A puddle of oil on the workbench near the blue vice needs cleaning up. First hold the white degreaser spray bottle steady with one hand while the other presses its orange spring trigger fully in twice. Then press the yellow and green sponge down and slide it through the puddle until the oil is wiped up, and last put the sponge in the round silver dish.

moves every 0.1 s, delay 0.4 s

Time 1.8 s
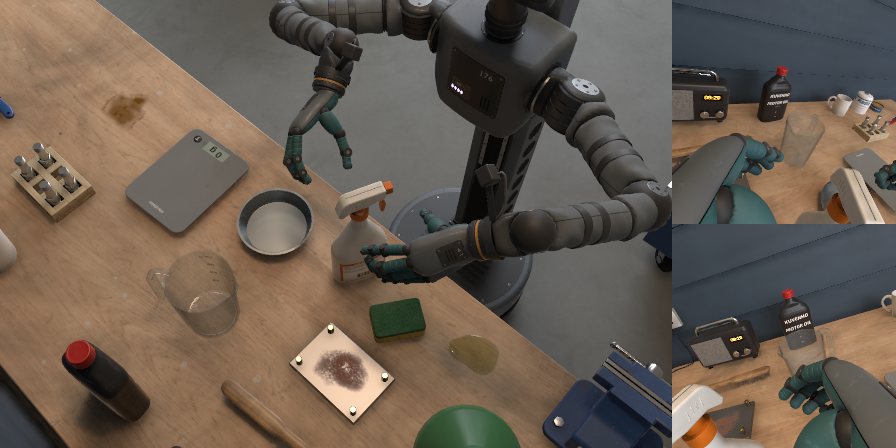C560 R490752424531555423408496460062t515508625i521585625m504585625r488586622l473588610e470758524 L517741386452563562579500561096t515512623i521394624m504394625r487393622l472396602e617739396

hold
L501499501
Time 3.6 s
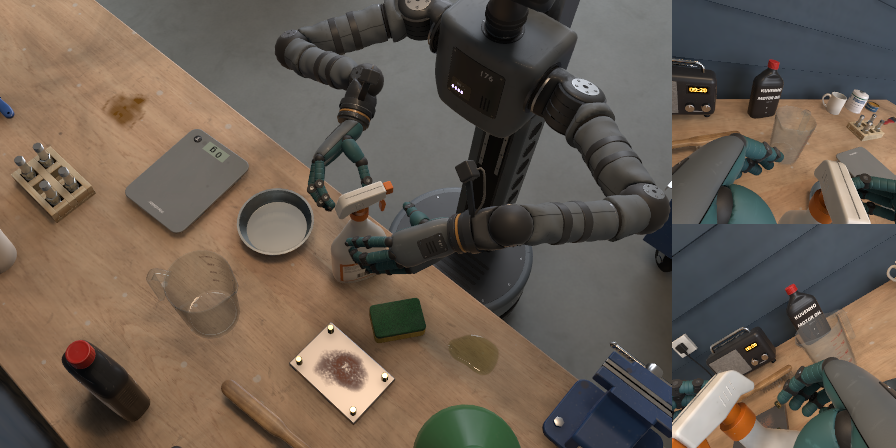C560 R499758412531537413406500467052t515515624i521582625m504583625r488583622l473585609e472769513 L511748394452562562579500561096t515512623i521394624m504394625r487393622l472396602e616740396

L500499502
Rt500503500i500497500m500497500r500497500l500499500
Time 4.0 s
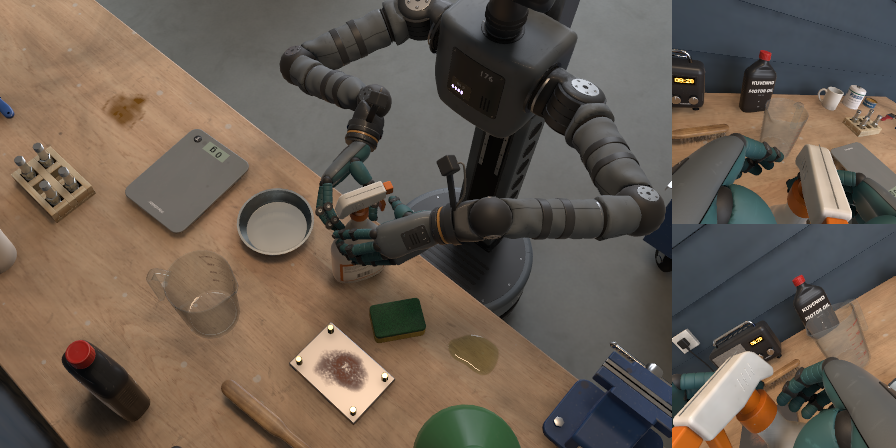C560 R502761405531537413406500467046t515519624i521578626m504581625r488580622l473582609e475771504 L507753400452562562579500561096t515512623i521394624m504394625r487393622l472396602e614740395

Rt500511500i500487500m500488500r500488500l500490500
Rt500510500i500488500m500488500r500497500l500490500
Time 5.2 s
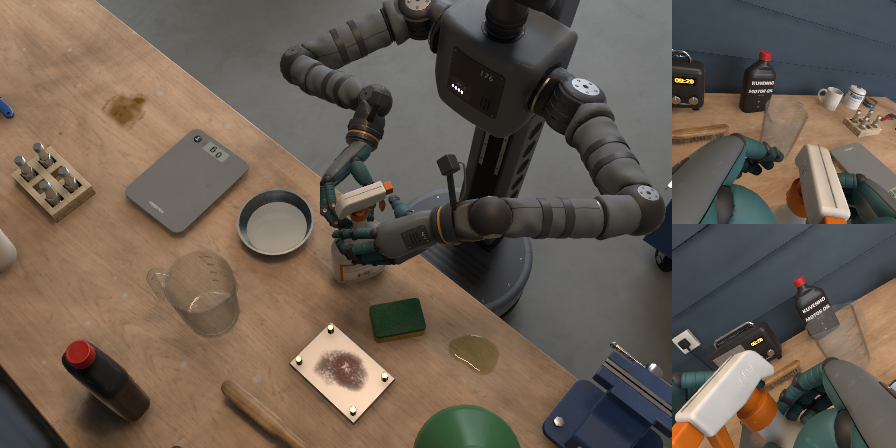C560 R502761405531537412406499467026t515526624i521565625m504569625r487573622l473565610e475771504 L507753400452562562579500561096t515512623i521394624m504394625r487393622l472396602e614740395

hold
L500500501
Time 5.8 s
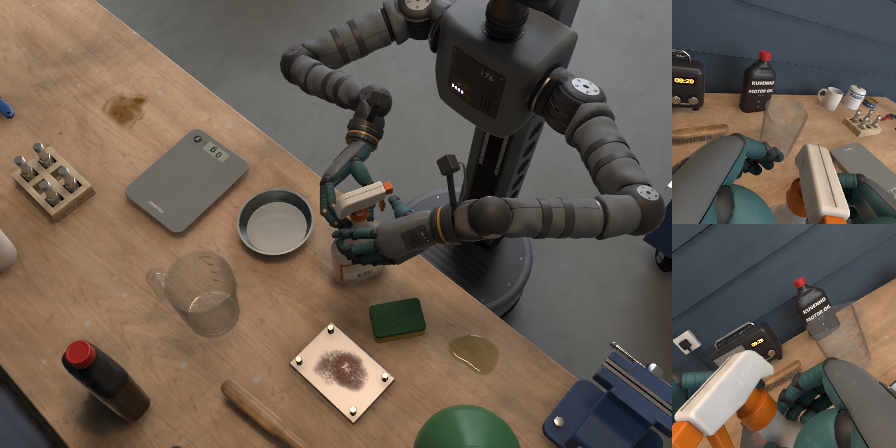C560 R502761405531537412406499467026t515526624i521565625m504569625r487573622l473564610e475771504 L507753400452562562579500561096t515512623i521394624m504394625r487393622l472396602e614740395

R504502500 L484500495
R506503500 L483500495
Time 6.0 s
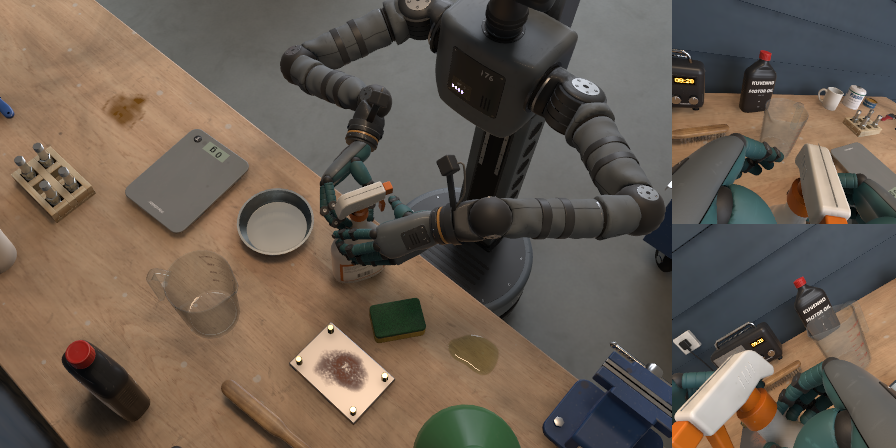C560 R502761405531537412406499467026t515526624i521565625m504569625r487573622l473564610e475771504 L507753400452562562579500561096t515512623i521394624m504394625r487393622l472396602e614740395

R508503500i499477492m501485495r501492498 L483500495t501494502
R509503501t504537483i499476491 L485499496t502489504
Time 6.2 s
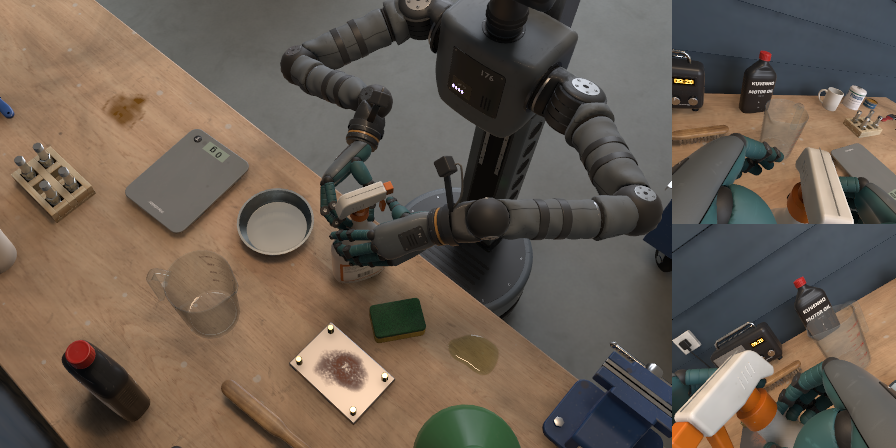C560 R502761405530537412406498467026t515526624i521565625m504569625r487573622l473564610e475771504 L505753399452562562579500561096t515512623i521394624m504394625r487393622l472396602e613740395

L491499498t504485506
Rt502535484i497473489m500482493r500491498 L496499499t504484506
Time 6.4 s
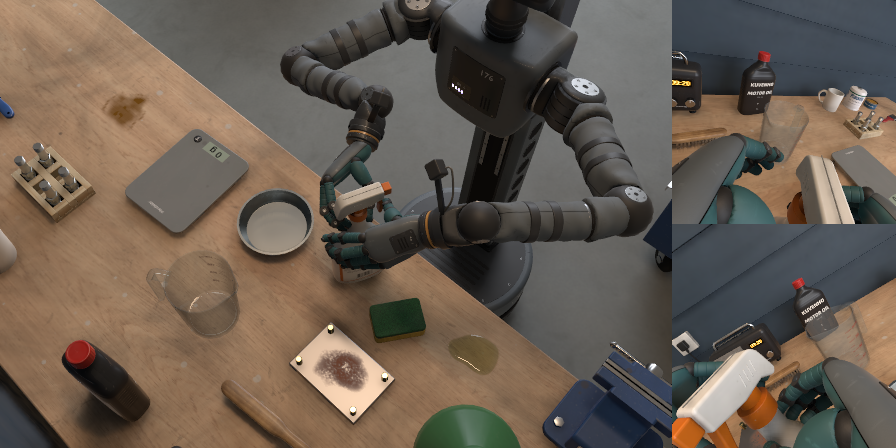C560 R502761405529537412405498468026t516527624i521566625m504570625r487573622l473564610e475771504 L501754398452562563579500561096t514519620i521394624m504394625r487393622l472396602e609740395

Rt503536483i497475491m499484495r500494498 Lt505481507
Lt506478508
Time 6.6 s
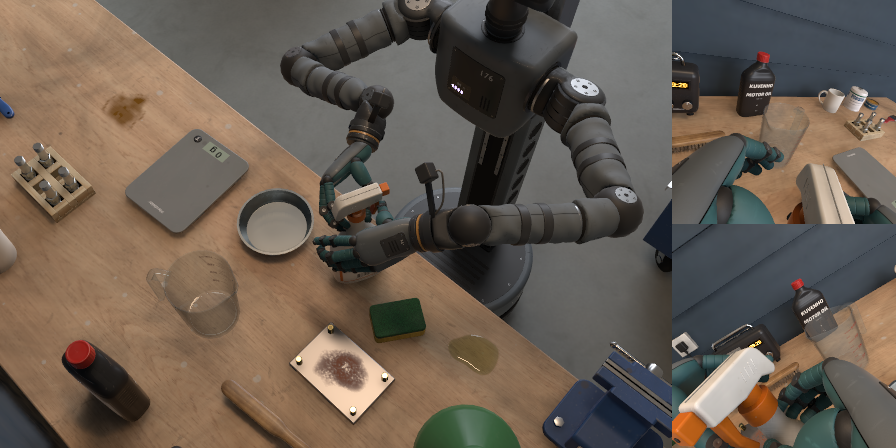C560 R502761405529537412405498469025t516529623i522568626m505571626r488574622l473564610e475771503 L498754397453562563580500560096t512523619i521394624m504394625r487393622l472396602e606740395

R510503500 Lt509478508
L497498501t510477508
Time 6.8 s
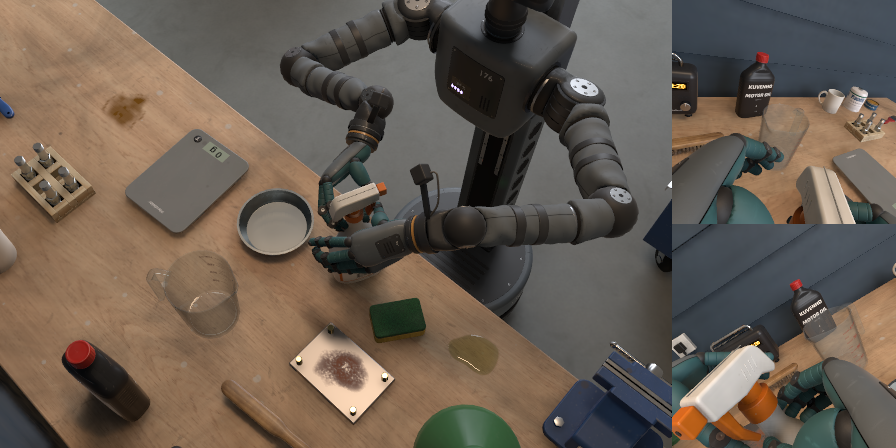C560 R501761405528537412405498469025t517530623i523568626m505571626r488574622l473564610e475771503 L497754397453562563580500560096t512523618i521394624m504394625r487393622l472396602e604740395

R511503500i498473490m500482493r500494499 L496498501t511476507
L495498500t511476507
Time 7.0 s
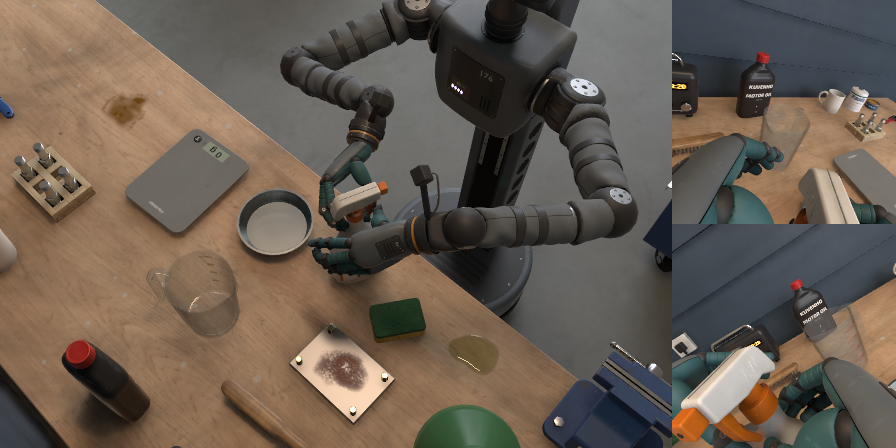C560 R502761405528537412405498469025t516530623i522569626m505572626r488575622l473564610e475771503 L497754396453562563580500560096t510521619i521394624m504394625r487393622l472396602e604741395

Rm500482494r500494499 Lt511475507
Lt511475507
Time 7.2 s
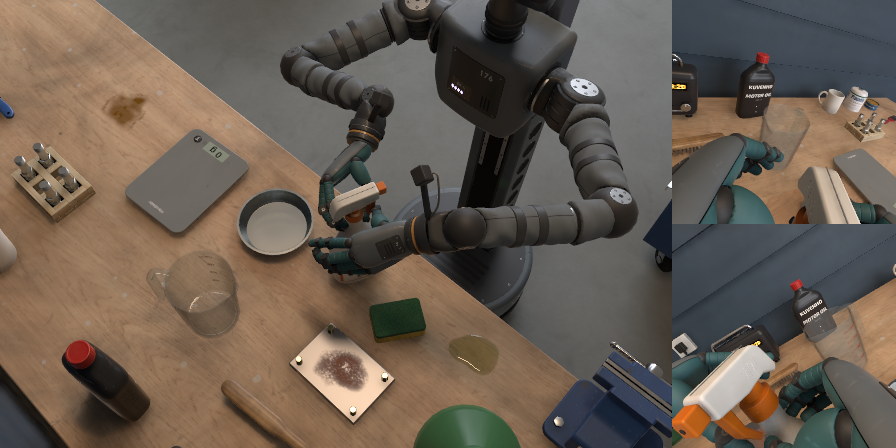C560 R502761405528537412405498469025t517531623i522570626m505572627r488575621l473564610e475771503 L497754396453562563580500560096t510519620i521394624m504394625r487393622l472396602e604741395

L497498501t511474507
Lt512473507
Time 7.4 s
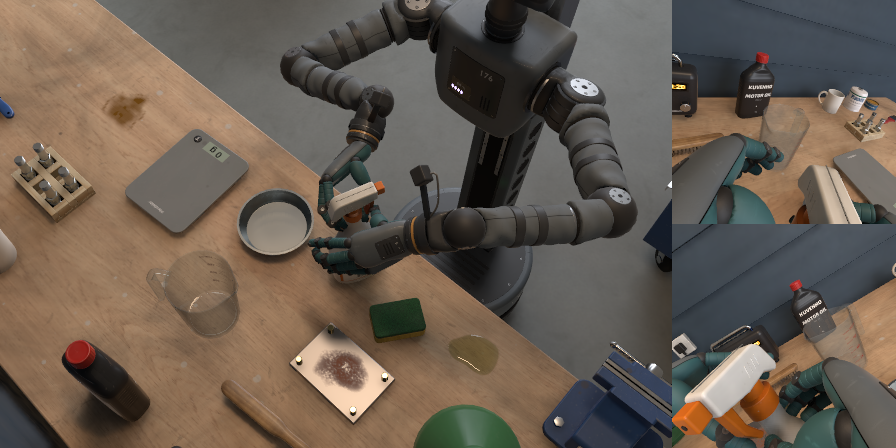C560 R501761405528537411405498469025t517532623i522571626m505573627r488576621l473564610e475771503 L497754396453562563580500560096t511518621i521394624m504394625r487393622l472396602e603741395

R514504499501496498500 L498498502t512473507
R517505498501494497500 L508498505t511473506
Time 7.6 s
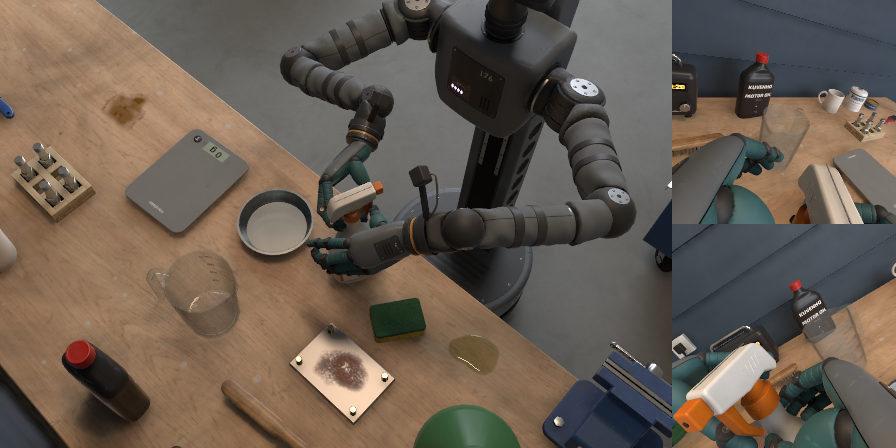C560 R501761405528537411405498469025t517533623i522571626m505574627r488576622l473564610e475771503 L496754396453562563580500560096t512517621i521394624m504394625r487393622l472396602e603741395

R520507497501492497500 L519498509
R517507498502494497500r500494499 L523498511t511479504e522498502
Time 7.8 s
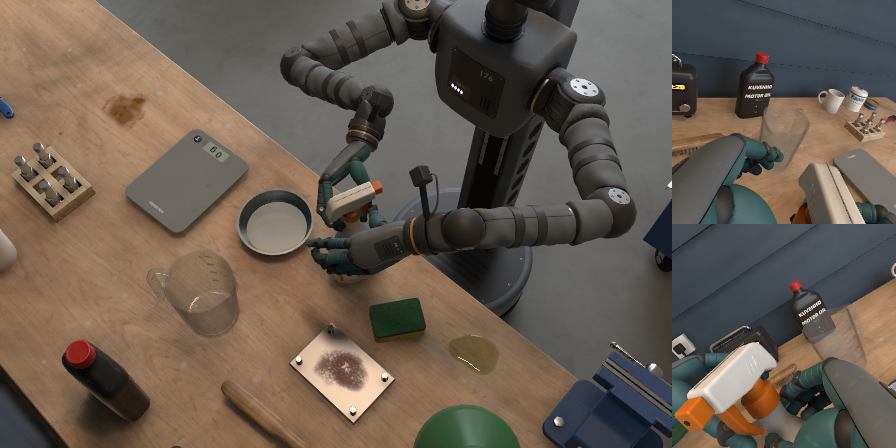C560 R501761405528537411405498470025t517534623i522572626m505574627r488577622l473564610e475771503 L496754396453562563580500560096t513516621i521394624m504394625r487393622l472396602e603741395

R511507499 L521497511t510487502e520497503
R507507499 L514497507t509492501e512498502
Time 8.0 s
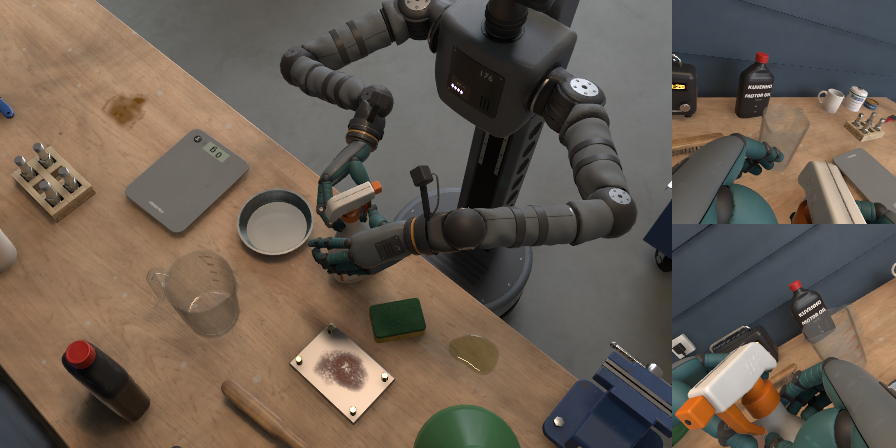C560 R501761405528537412405499469025t517534622i522572626m505575627r488577622l473564610e475771503 L497754396453562563580500560096t514514622i521394624m504394625r487393622l472396602e603741395

R505507499 L506498503t507496501
R505507499t505534483i498473491m499482494r499495499 L494499498t503499500
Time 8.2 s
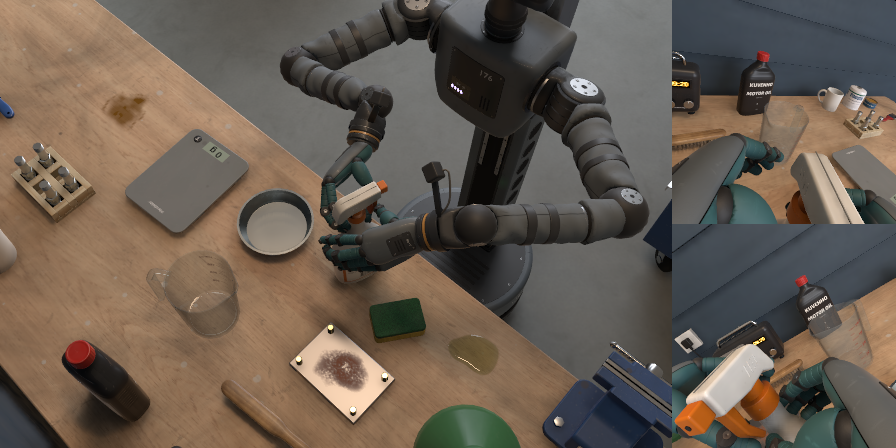C560 R503761405531537413406499466025t516533623i522572626m505575627r488578622l473564610e475771503 L501754398453562563580500560096t515505625i521394624m504394625r487393622l472396602e608741395

R506507499 L484499494t501503500
R508507499 L480499493t499502500
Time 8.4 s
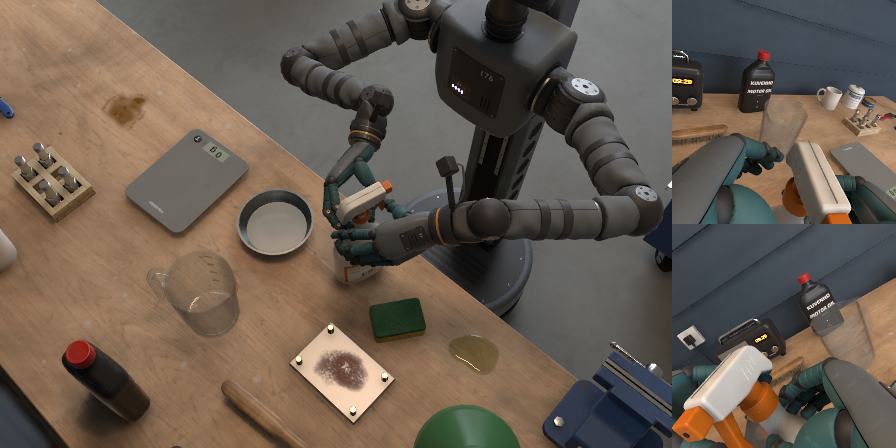C560 R505761405533537413407499464025t516533623i523571626m505574627r488578621l473564610e475771503 L507754400452562563580500561090t519500626i521394624m504394625r487393622l472396602e614741395

R510507500 L480499493t499499500
R513507500 L480500494t500494502
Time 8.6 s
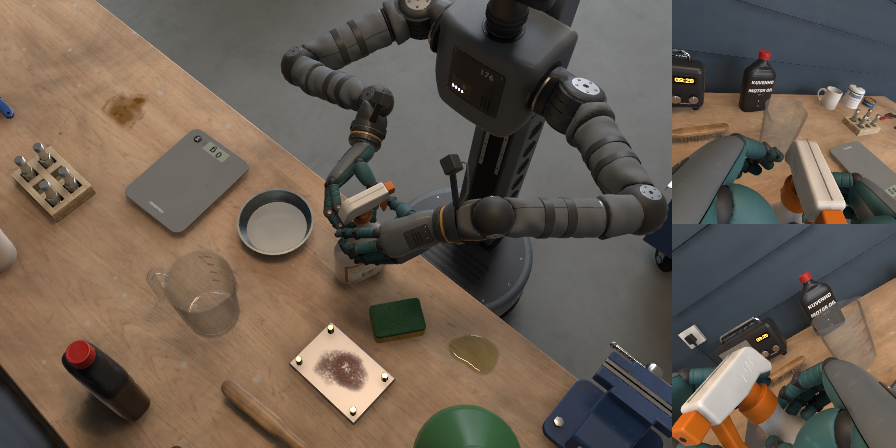C560 R505761404533537413407499464025t515532623i523570626m505574627r488578621l473564610e475771503 L508754401452562562579500561089t522499626i521394624m504394625r487393622l472396602e615741395

R515507499 L480500494t501488504
L486500496t502481507
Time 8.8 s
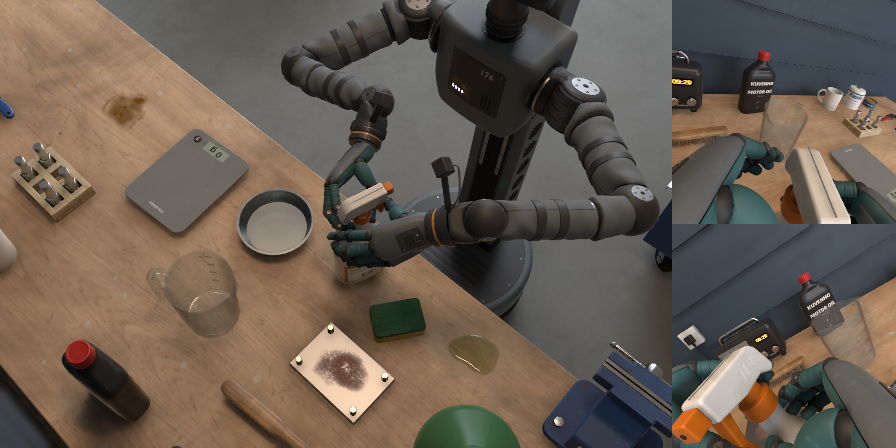C560 R505761404533537413407499464025t516532623i523570626m505574627r488578621l473564610e475771503 L505754399452562563580500561096t521506625i521394624m504394625r487393622l472396602e612740395

Rt503530485i497469490m500478494r500494500 Lt504473510
Lt505468511
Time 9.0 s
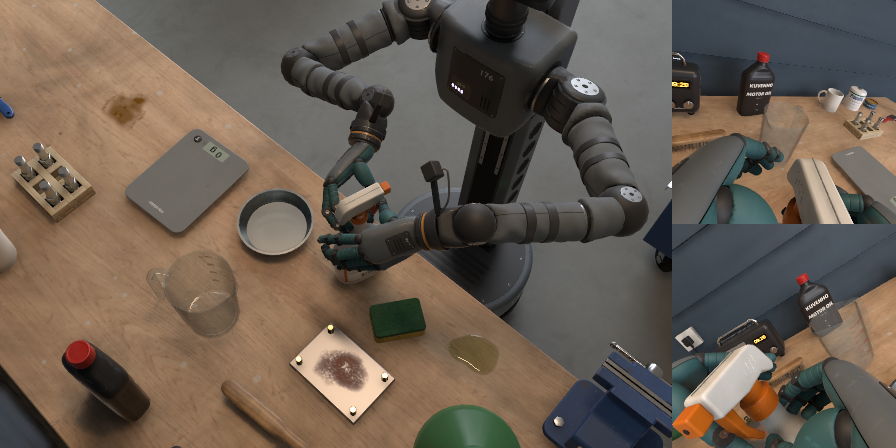C560 R504761404532537413406500466025t516534622i523572627m505575627r488579621l473564610e475771503 L500753397453562563580500560096t516520620i521394624m504394625r487393622l472396602e608740395

Lt504468510
R516507500 L498501499t504468510
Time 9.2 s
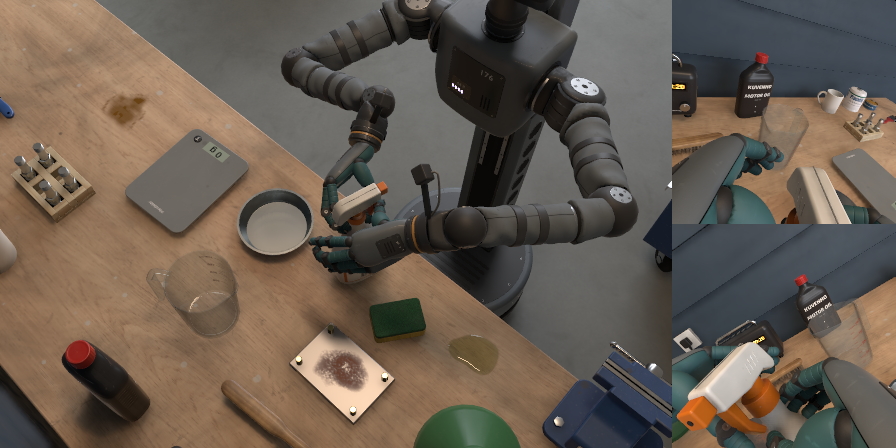C560 R504761404531537412406499466025t517536622i523574627m505577627r488580621l473564610e476771502 L497753397453562563580500560096t515527616i521394624m504394625r487393622l472396602e604741395

R514507500 L508501503t504468509
R512507500 L519500508t504467509
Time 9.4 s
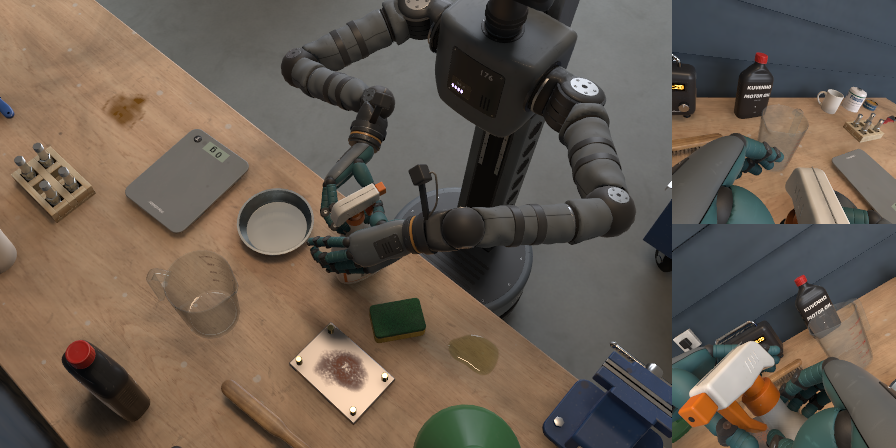C560 R504761404531537412406499467025t517537622i524575627m505578627r488581621l473564610e476771502 L496753397453562563580500560096t514526617i521394624m504394625r487393622l472396602e603740395

R509507500 L524500509
R506507500t503528486i496470490m499479494r500495499 L523498506t503479504e521497503
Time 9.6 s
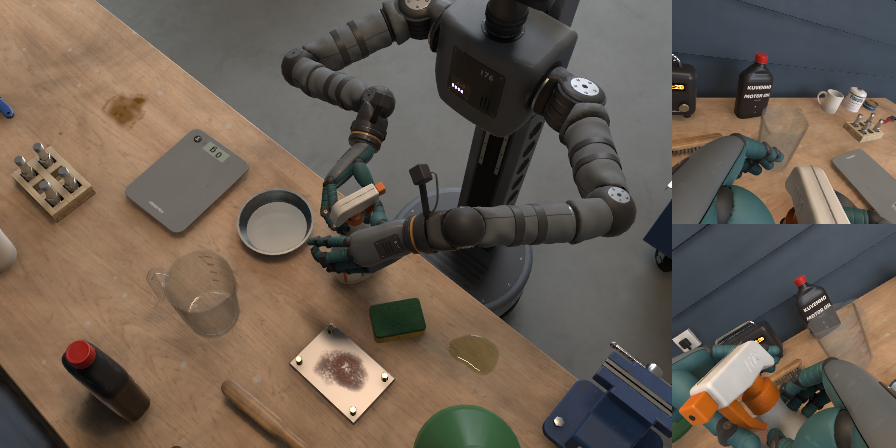C560 R503761404531537412406499467025t517537621i524575627m505578627r488581622l473564610e476771502 L496753397453562563580500560096t515524618i521394624m504394625r487393622l472396602e603740395

R504506500t503525488i496474492m499481495 L519489495497501498500
Rt502519492i498482495m499487497r500497500 L516482485494502495500t500487502i500502501m500503500r500503500l500502501
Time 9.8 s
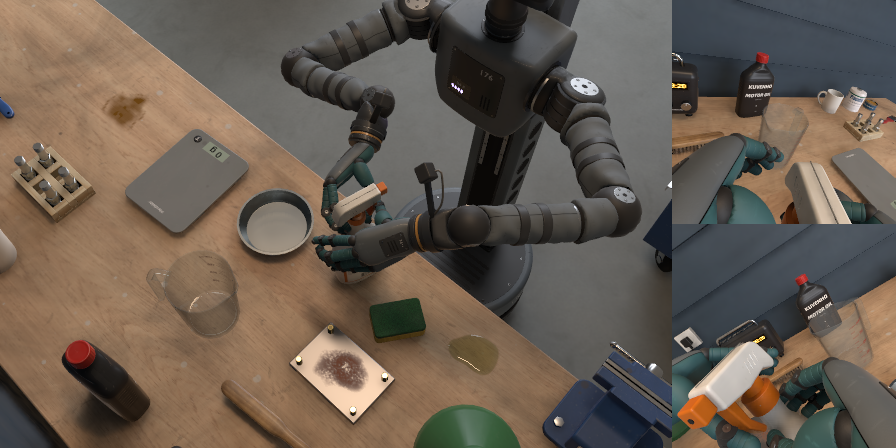C560 R504761404532537413406500466025t517536622i524574627m505578627r488581622l473564610e476771502 L500753398453562563580500560096t516515622i521394624m504394625r487393622l472396602e605741395

R502505501t501508498i501495500m500497500r500500501 L515487479493499492500t500491501
Rt501502500i502503501m501503501r500503501l500501500 L515500478492494490500t499496501
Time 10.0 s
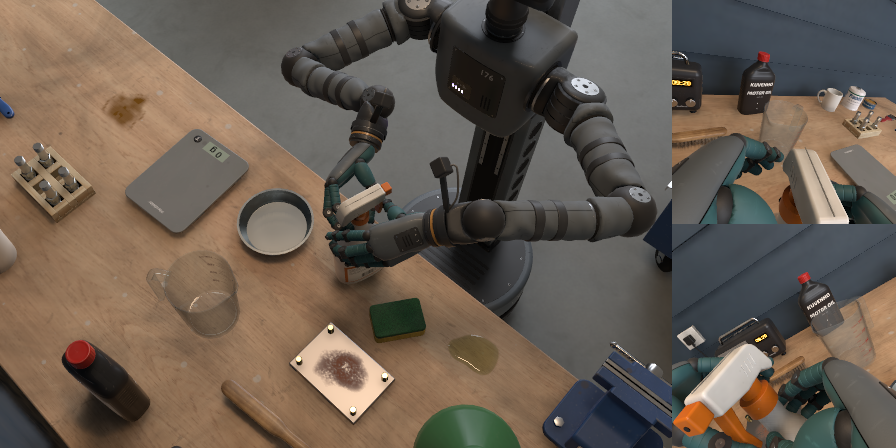C560 R505761404533537413407500464025t516534622i524572627m506576627r488580622l473564610e475771503 L505753399452561563579500561094t518503625i521394624m504394625r487393622l472396602e611741395

R501504501t501502499i501504500m500504500r500504500l500502500 L512515483492490491500t498514498
Rt500504499i501502500m500502500r500501500l500501500 L509525488493487492500t498518497
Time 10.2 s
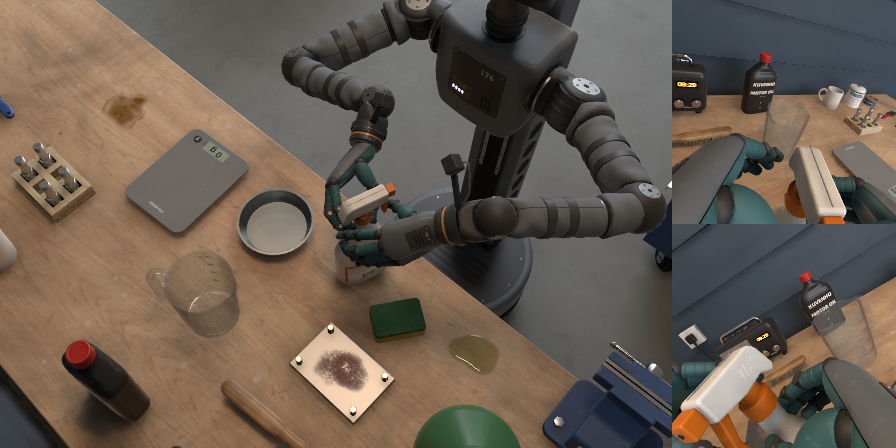C560 R505761404534537413407500464025t516533623i522571626m505575627r488578621l473564610e475771503 L508752398453563562580500560090t518499626i521394624m504394625r487393622l472396602e614740396

R500501502t499503499i500501500r500501500l500501500 L507529490494486492500t498515497
R499499504t499499500i500505500m500504500r500504500l500504500 L507529491494486492500t499508498
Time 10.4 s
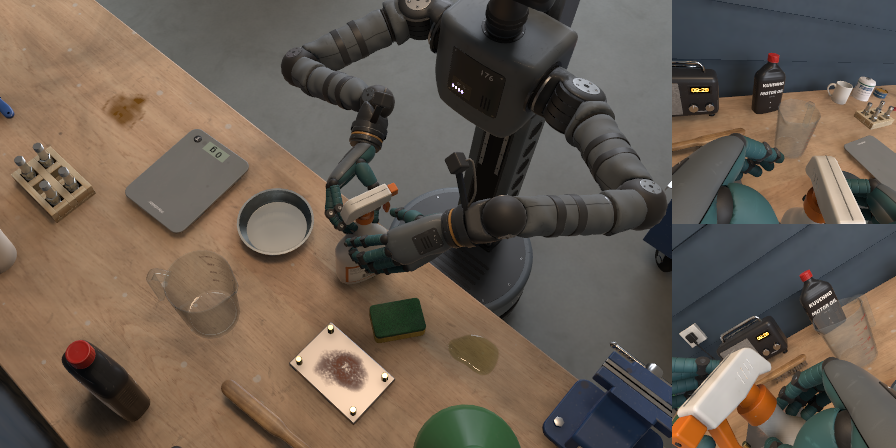C560 R505761404534537414407500463027t516530623i523570627m505574627r488578622l473564610e475771503 L512749392457571557579498562079t518490627i521396625m504396625r488396622l472398603e614738396

R496496512t498487500i499508499m499509499r500511500l500515500 L506529491494486492500e501495502
R492492521t498477501i498511499m498515498r499517500l500517500 L506530491494486492500
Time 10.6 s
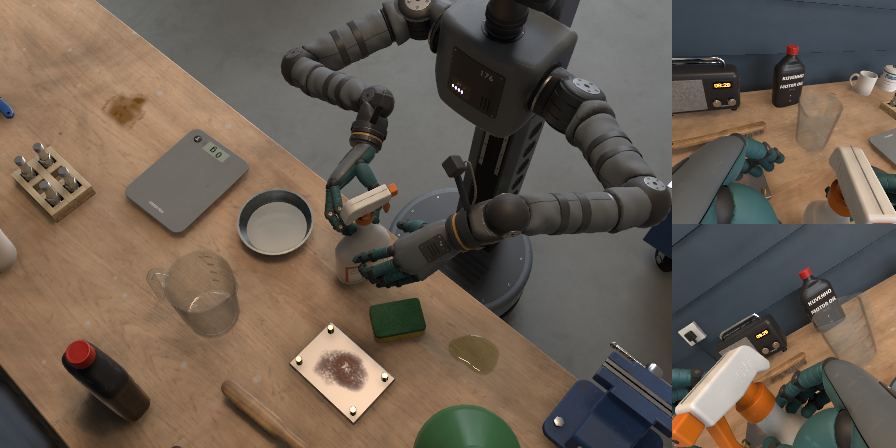C560 R505761404535538414407501463030t517530624i523573627m506577627r488581622l473565610e475771503 L514752389458575551575497566083t517494627i521396625m504397625r488396622l472398603e615737397

R486487531500499500500t498473500i498513499m499515498r499515500l499520499 L505529492494486492500
R482486538500498500500t500479500i499514499m499514499r500512500l500517497 L505529492495486492500
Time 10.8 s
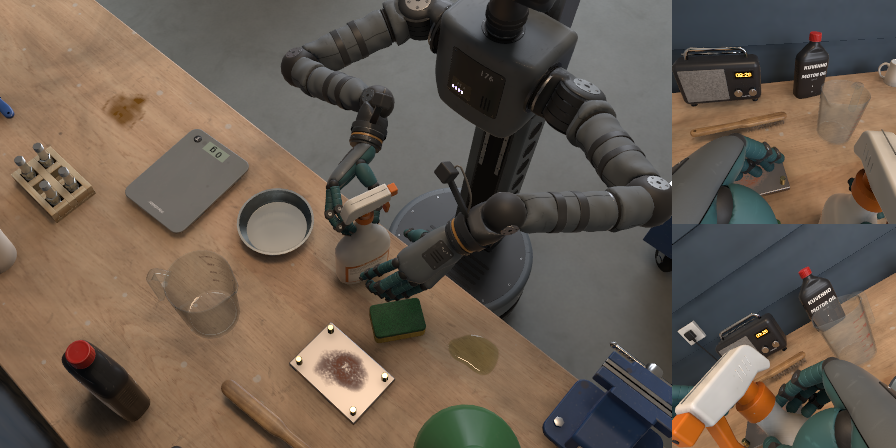C560 R505762404535538414407502463031t517530623i524574627m506578627r488582622l472566610e475771503 L516761385458581540565496576096t516507625i521396625m504397625r488396622l472398603e617736397

R476488540501496501500t500489500i499510499m500506500r500508500 L505529491495486493500
R471491538502494501500m500501500r500504500l501506498 L506528491495487493500
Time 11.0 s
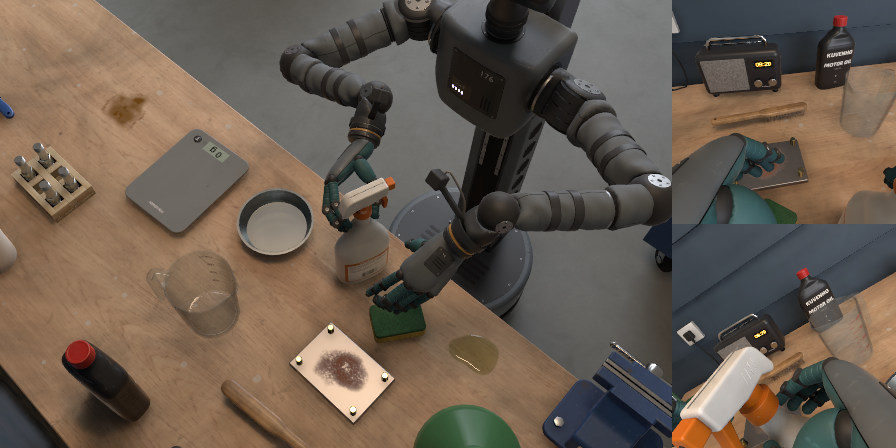C560 R505761406535538414407502463037t516527623i523577627m506582627r488586622l472570610e475771505 L517766383458584534558496581096t515509624i521396625m504397625r488396622l472398603e618736397

R468494536502493501500m500497500r500500499 L504523494496490494500
R466496535502492501500m500496500r500497500 L503516496497493496500e488498499
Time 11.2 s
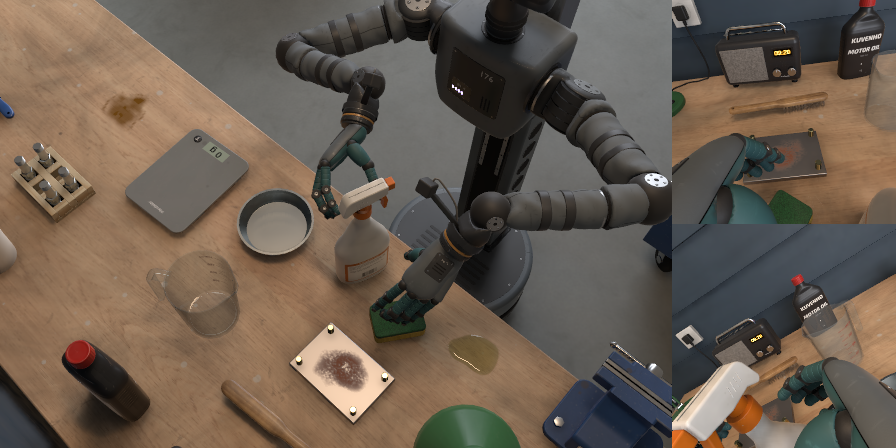C560 R501757415536538415407502462069t515506624i522587626m504594625r487599622l472587609e473769511 L519774379461589524546497589096t515509624i521396625m504397625r488396622l472398603e617735397

R465496535502491502500r500496500 L502508498498496498500
R465496535502492502500r500496500
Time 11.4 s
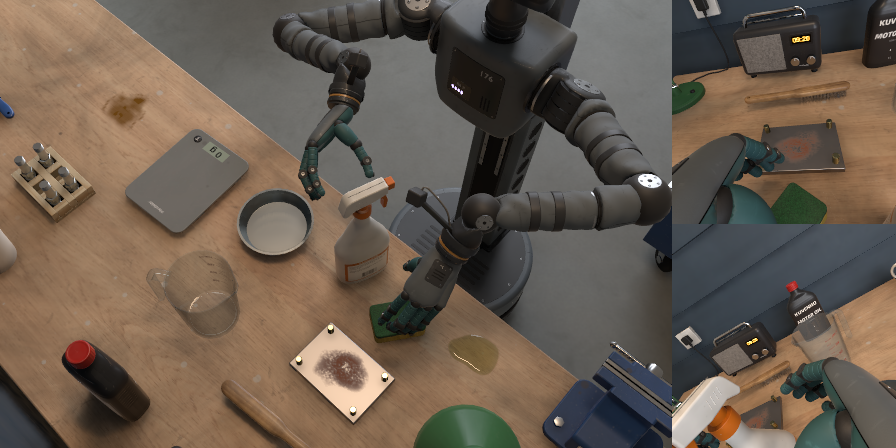C560 R495755423538539416409502459082t515499624i521594625m504599625r488604622l472594607e471767523 L520781377463592516537498593096t515509624i521396625m504397625r488396622l472398603e615735397

R466496535502492501500r500496500
R466496534502492501500r500496500
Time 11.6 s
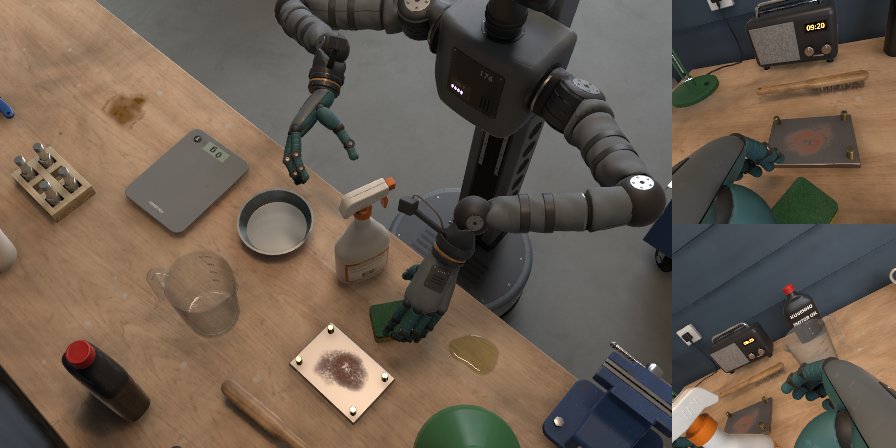C560 R490754429541540418410502456082t515499624i521595625m504597625r488604622l472596607e472764537 L520785375466593512531499595096t515509624i521396625m504397625r488396622l472398603e613736397

R466496533502492502500r500496500
R467496534502491502500
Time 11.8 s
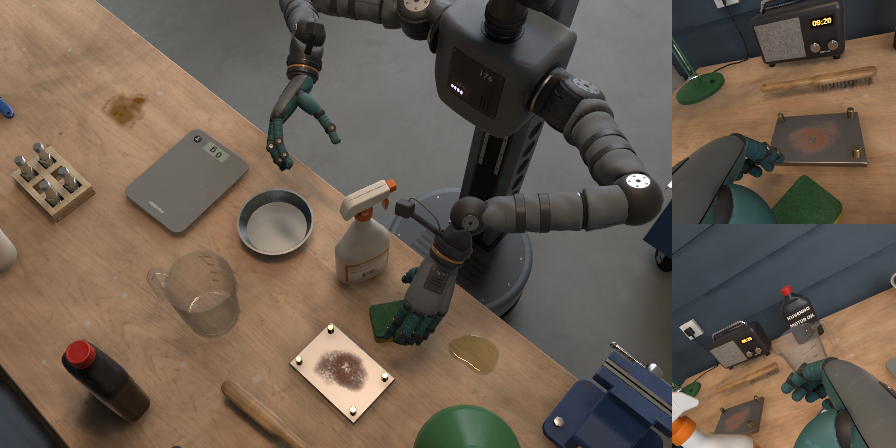C560 R482754437546542422414501450081t515499624i521595625m504595625r488602622l472596607e475762548 L521787375467594510528500596096t515509624i521396625m504397625r488396622l472398603e612735397

R467497534502491502500
R468496534502491502500
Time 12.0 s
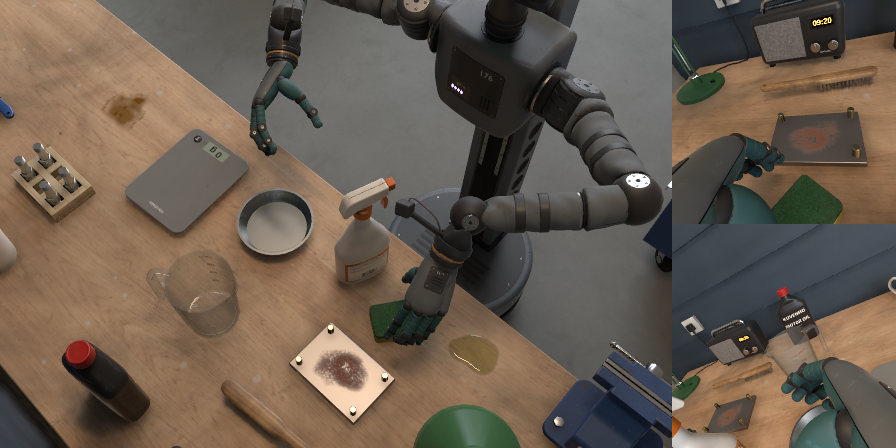C560 R472752447551544426417502444081t515499624i521595625m504594625r488599622l472596607e478759557 L521787375467594509528500596096t515509624i521396625m504397625r488396622l472398603e612735397

R469496532502491501500
R470496530502492502500
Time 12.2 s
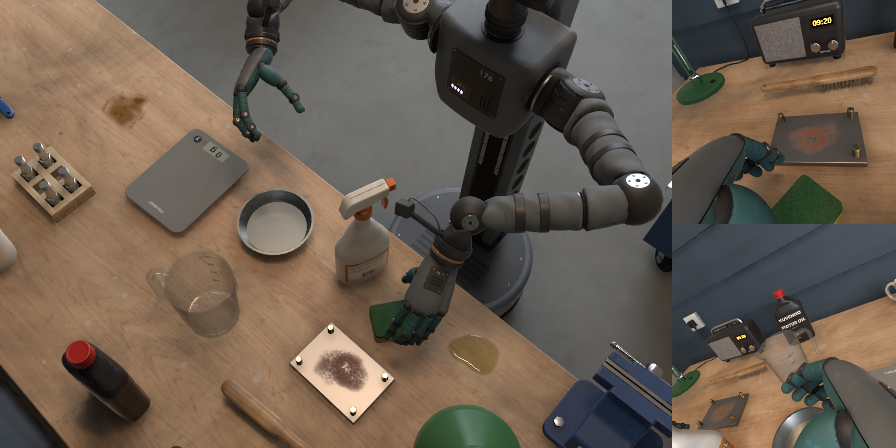C560 R465752455555546430421502439081t515499624i521595625m504594625r488596622l472596607e480758561 L521787375467594509528500596096t515509624i521396625m504397625r488396622l472398603e612735397

R476498524502494502500e491500484
R484498517501496501500
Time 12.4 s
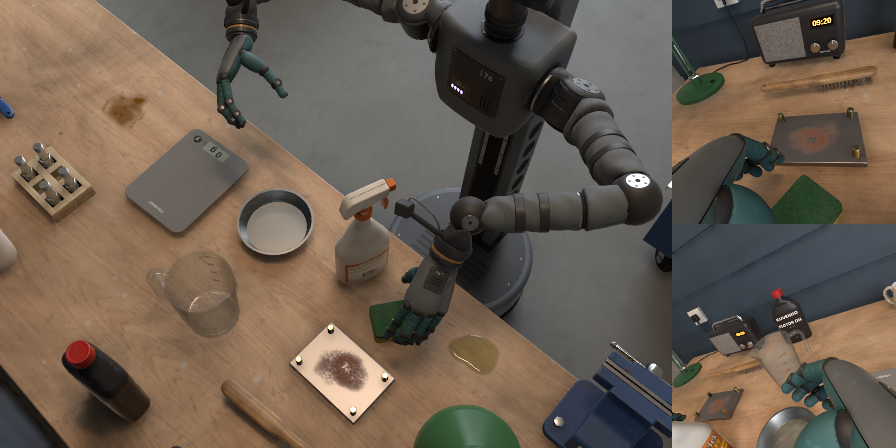C560 R459751461558547433424502435081t515499624i521595625m504594625r488595622l472596607e481757562 L521787375467594509528500596096t515509624i521396625m504397625r488396622l472398603e612735397

R493499509
R499500503501499501500
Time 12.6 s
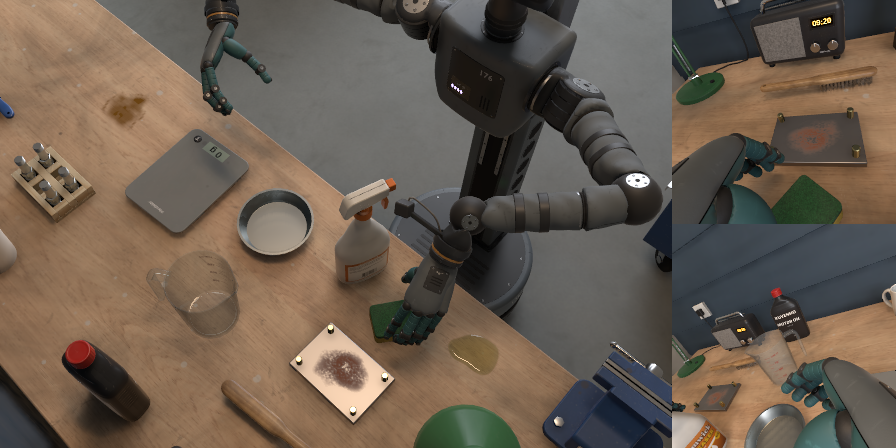C560 R450750470563548439429502429081t515499624i521595625m504594625r488595622l472596607e480758560 L521787375467594509528500596096t515509624i521396625m504397625r488396622l472398603e612735397

L502500500
R502499499500500500500
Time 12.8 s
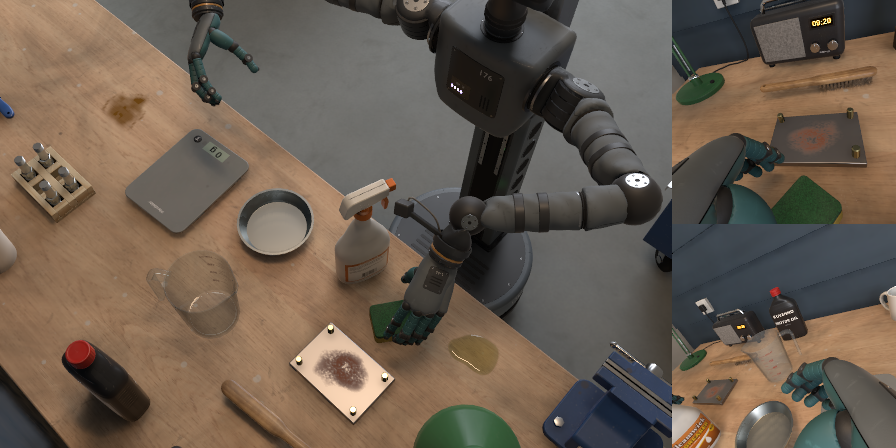C560 R445750475564550442432502427081t515499624i521595625m504594625r488595622l472596607e478758556 L520787375467594509528500596096t515509624i521396625m504397625r488396622l472398603e612735397

hold
hold
